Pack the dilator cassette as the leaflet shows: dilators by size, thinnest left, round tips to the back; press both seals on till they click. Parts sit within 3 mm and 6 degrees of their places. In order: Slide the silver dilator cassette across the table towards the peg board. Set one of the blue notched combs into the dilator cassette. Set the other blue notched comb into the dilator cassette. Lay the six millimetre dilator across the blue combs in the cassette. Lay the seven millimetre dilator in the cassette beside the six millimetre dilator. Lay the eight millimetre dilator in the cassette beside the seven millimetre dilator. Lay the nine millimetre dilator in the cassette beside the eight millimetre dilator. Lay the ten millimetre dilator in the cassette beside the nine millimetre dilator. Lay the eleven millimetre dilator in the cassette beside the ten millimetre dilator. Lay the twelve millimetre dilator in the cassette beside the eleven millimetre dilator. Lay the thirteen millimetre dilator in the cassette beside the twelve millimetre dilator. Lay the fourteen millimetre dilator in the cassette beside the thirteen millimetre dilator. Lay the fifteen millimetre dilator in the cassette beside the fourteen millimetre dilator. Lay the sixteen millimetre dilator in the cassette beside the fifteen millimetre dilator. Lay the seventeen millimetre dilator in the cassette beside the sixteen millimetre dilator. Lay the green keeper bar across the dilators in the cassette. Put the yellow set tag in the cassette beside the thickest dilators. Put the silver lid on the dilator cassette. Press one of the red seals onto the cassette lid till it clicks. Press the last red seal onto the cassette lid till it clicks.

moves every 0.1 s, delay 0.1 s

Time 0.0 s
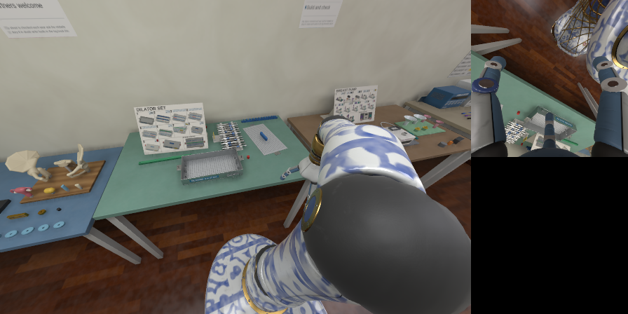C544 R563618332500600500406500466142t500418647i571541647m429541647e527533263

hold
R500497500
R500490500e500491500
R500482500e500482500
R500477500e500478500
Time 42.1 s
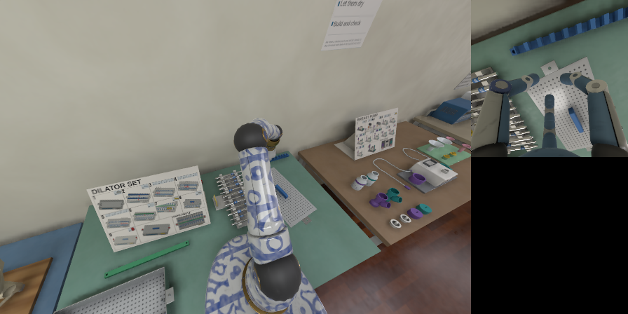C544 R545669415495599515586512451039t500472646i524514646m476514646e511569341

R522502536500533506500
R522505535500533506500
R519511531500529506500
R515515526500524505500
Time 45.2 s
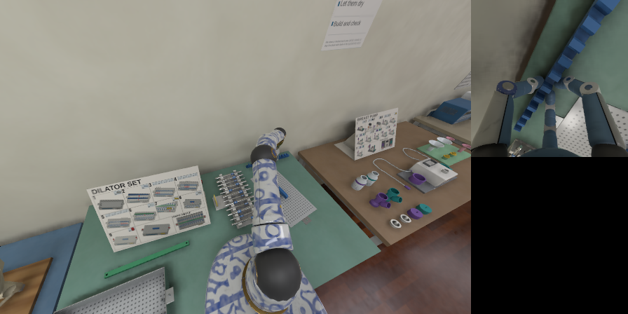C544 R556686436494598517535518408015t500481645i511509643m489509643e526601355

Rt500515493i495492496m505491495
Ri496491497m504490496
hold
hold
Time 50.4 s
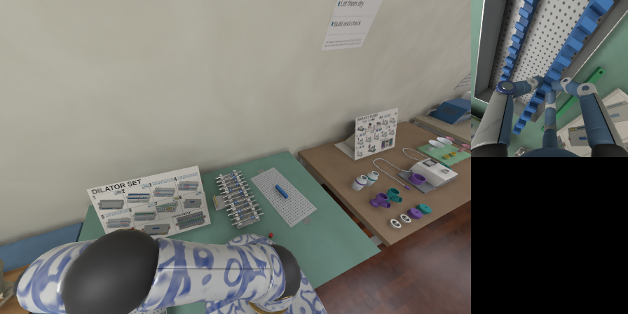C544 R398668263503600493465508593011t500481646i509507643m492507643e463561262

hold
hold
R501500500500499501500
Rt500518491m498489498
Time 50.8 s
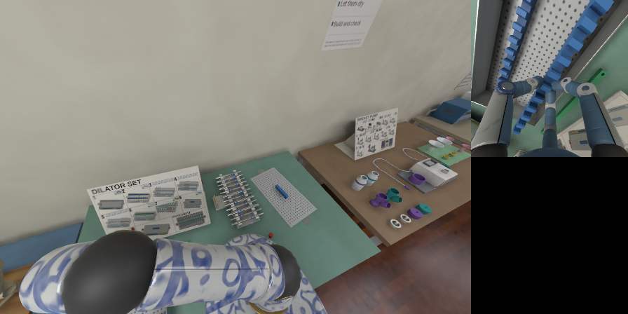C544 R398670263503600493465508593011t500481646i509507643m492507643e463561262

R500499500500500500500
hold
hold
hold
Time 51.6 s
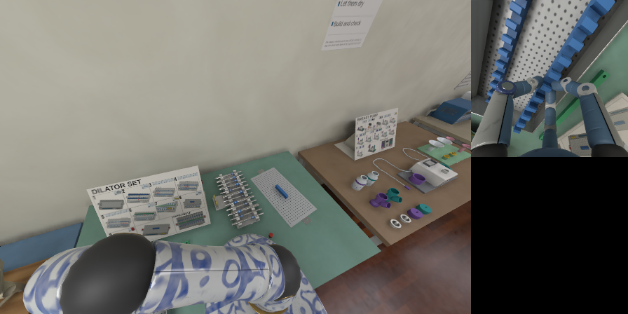C544 R398676263498600495464504593011t500481646i509507643m492507643e463562261

R500512500
hold
hold
hold
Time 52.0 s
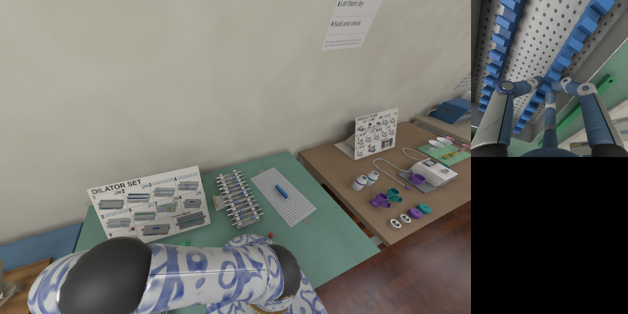C544 R398680263498600495464504593011t500481646i509507643m492507643e460564261

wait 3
R500501500
R501503500501500500500
R501505500502500500500
R501505500
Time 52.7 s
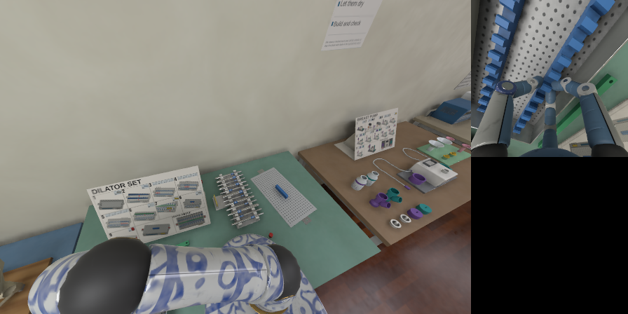C544 R398681263498600496464503593011t500481646i509507643m492507643e460565260

R500505500
R500505500
R500505500m500488497
R500505500
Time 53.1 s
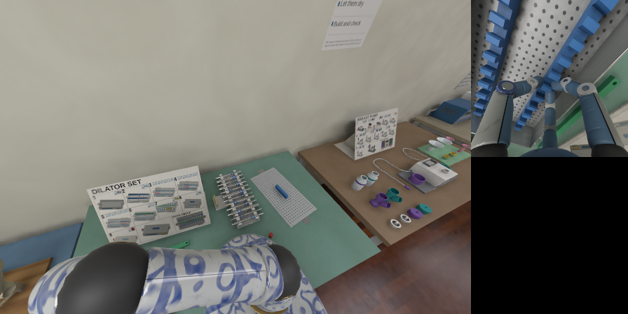C544 R398683263498600497464502593011t500481646i509507643m492507643e459566260

R500506501
R500506501
R500504500
R500499500
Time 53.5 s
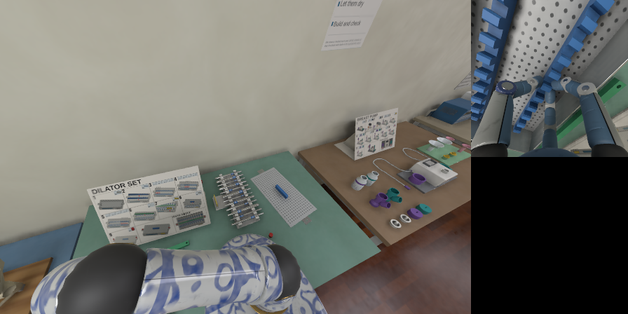C544 R398685263498600497464502593011t500480646i509507643m492506643e458567260

hold
hold
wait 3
R501500501t500515493i498494498m502493497
Rt500506498i500497499m500496499
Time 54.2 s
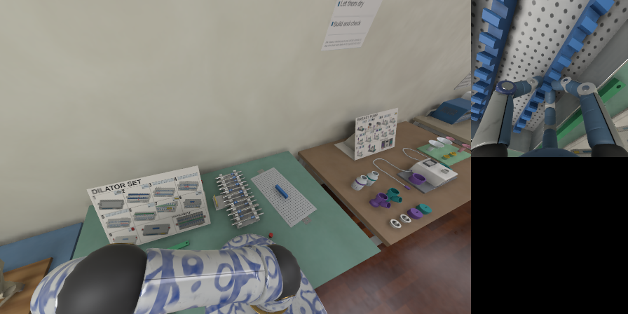C544 R398685263498600497464502593012t500480646i509507643m492507643e459567260

Rt500499500i501500500m499500500
Rt500499500i501500500m498500500
Rt500499499i502501500m498501500
R500500500t500499499i503501500m497501500
Rt500498499i504502500m496502500
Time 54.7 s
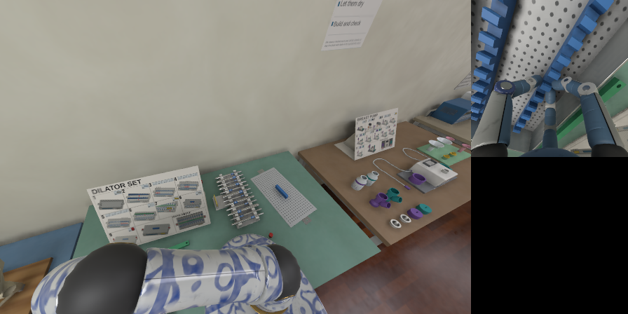C544 R398685263498600497464502593015t500478646i510507643m491507643e459567260

Rt500498500
hold
Ri504502502m495502502
Rt500500501i505502503m493502503
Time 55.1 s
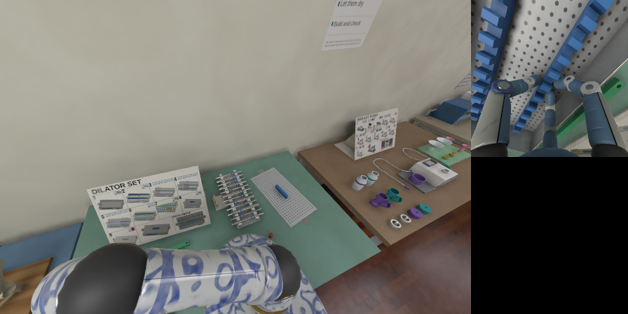C544 R398685263498600497464502593021t500476646i514509643m487509643e459567260

Ri506502503m493502503
Rm495502502
R500498500t500502500i500500501m500500501
R500488500t500507500i497498501m503498501
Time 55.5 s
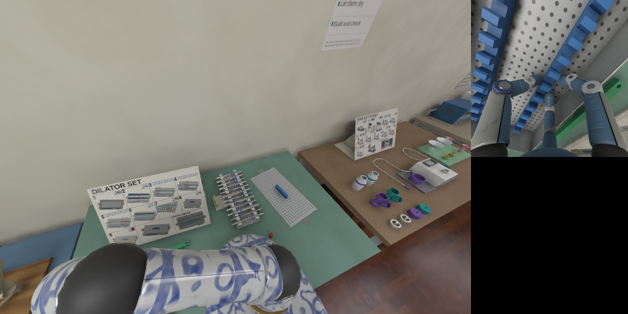C544 R398685263498600497464502593030t500476647i519511646m481511646e459567260

R500476500t500510500m504497500
R500467500t500500499i496497500m505497500
R501464501t500497500i495497500m505497500
R506464506500499499500t500503499i496498498m504498498
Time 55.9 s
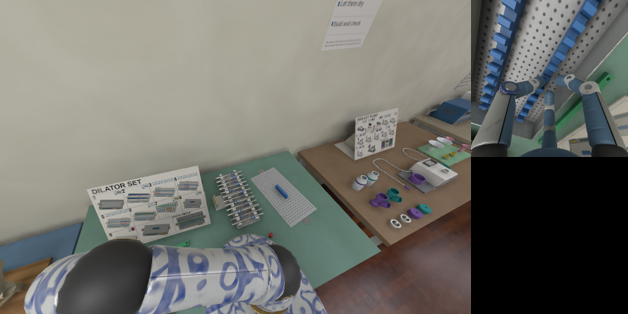C544 R398677263497600497464502593020t500483647i516509647m484509647e462562260

R514466513500498499500t500511497i492495495m508495495
R526475525500496500500t500504500i498499500m502499500
R536486536501495500500t500499500i500500501m500500501
R543495542501495499500t500502499i495497498m505497498
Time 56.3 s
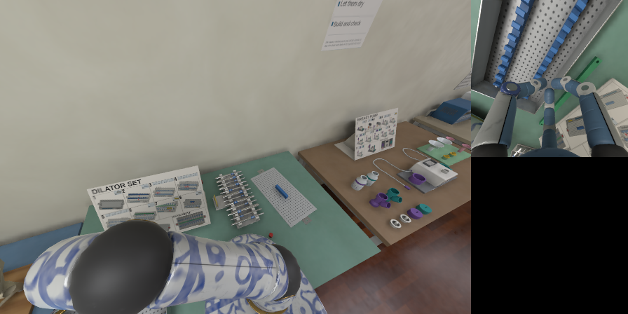C544 R404663269497600497462502592007t500487645i510505644m490505644e471553264

R546501545500494499500t500499500i500501500m499500500
R548504546500494499500t500506498i494497497m506496497
R548504546501494499500t500509496i490494494m510494494
R548503545501494499500t500512494i486491491m515492491
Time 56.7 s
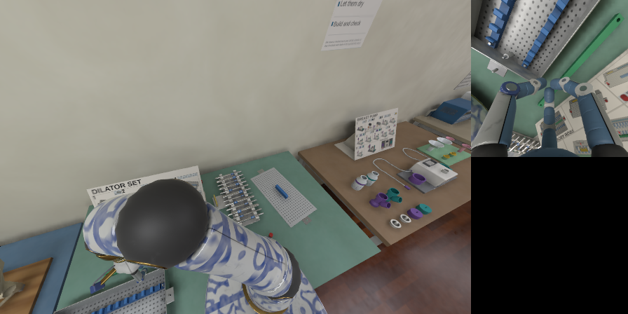C544 R423663287498600497454502589006t500486645i509505644m491505644e482545273

R548503546501494499500t500495503i504503503m496503503
R547503546501495499500t500495504i506504504m494505504
R547502545501495499500t500496503
R548500546501495499500
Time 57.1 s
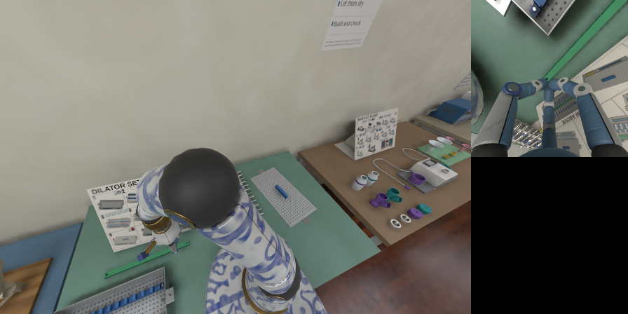C544 R444664306498600498447501585005t500488646i508504645m492504645e491540281

R548499546501496499500e515496513
R547498547
R546495547501499499500
R545492548
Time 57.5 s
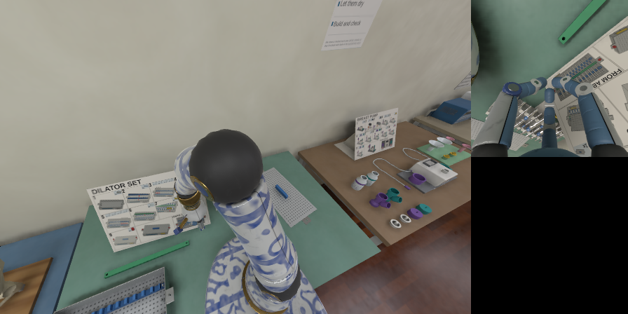C544 R464664325498600498442501581011t500487647i512506647m488507647e499538288

R544490548501501498500
R543487549501503498500
R542484550501505499500
R541482550501507499500
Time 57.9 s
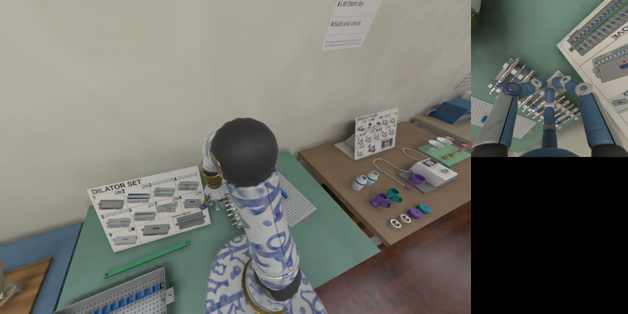C544 R483660345499600498443501582011t500487647i512506647m488507647e504538294

R539481549501508499500
R538480549501509499500
R537480549501510499500
R532486544501510499500
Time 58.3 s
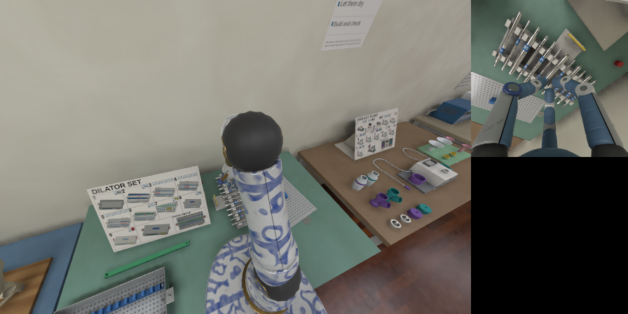C544 R500651366499600499453501588011t500487647i512506647m488507647e507540302

R525496536501508499500
R516505523501506499500
R508510511e494508512
R503510504501501500500
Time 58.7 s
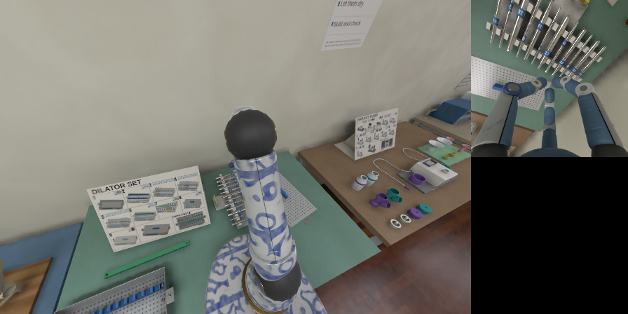C544 R512649381500600499464501593011t500487647i512506647m488507647e507544312

R500507501
R500504500
hold
hold
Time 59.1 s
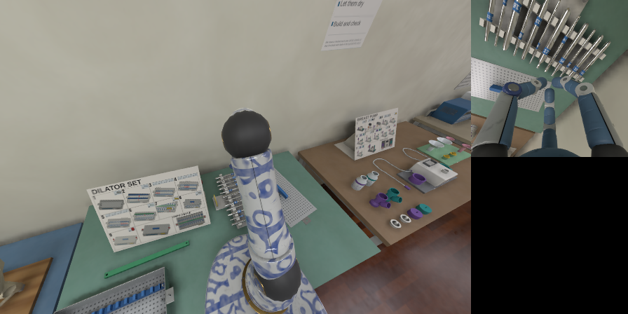C544 R512652382500600500465500594011t500487647i512506647m488507647e506546314

hold
hold
R495507492
R489517483
R483527473
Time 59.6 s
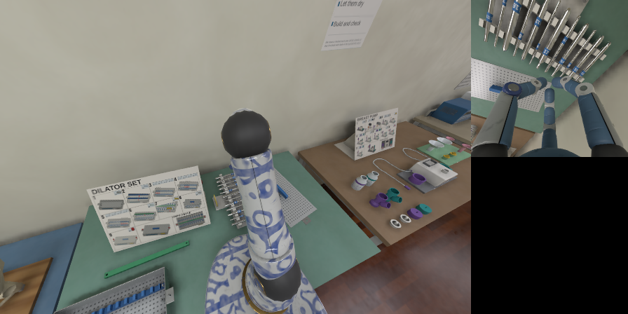C544 R511653381500600500465500593011t500487647i512506647m488507647e506546313

R480533468
R481531471500501500500
R486526478
R492520487
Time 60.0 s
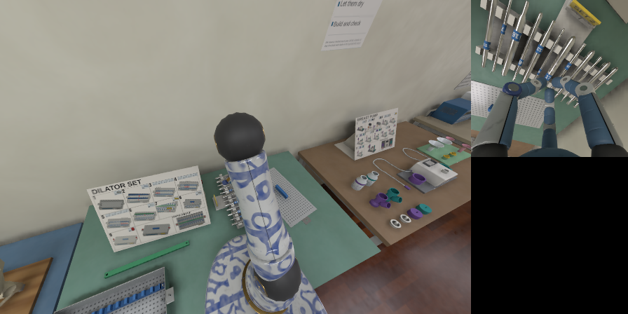C544 R504666369500600500465500594011t500487647i512506647m488507647e502546312

R497515494
R499509498
R500506499
hold
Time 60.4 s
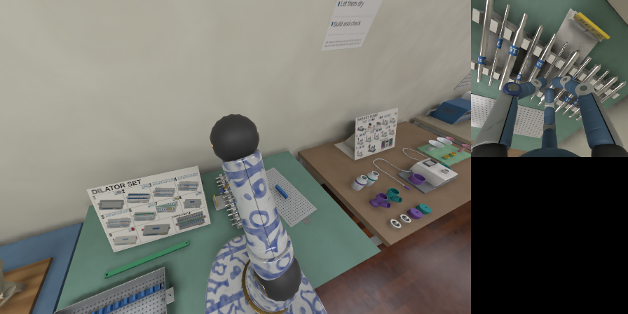C544 R501673366500600500465500594011t500487647i512506647m488507647e500548314

R500501500
hold
hold
hold
R500509500501500500500
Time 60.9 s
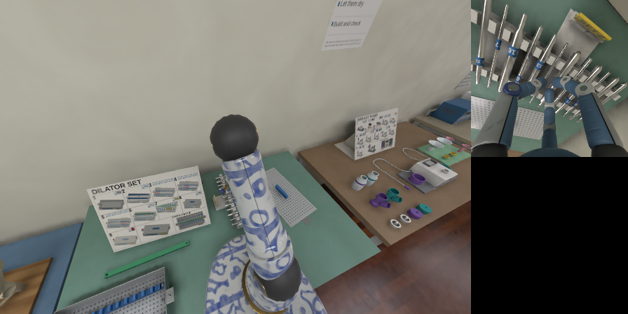C544 R501674366500600500465500594011t500487647i512506647m488507647e500548314

R499519500
R499522500
R500519500
R501513500
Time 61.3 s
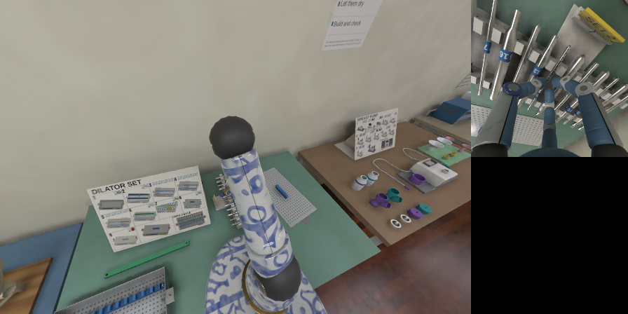C544 R501681366501600500465500594011t500487647i512506647m488507647e499551318

R500507500
R499504500i502501501
Ri504501501
Ri499498501m504499500
hold
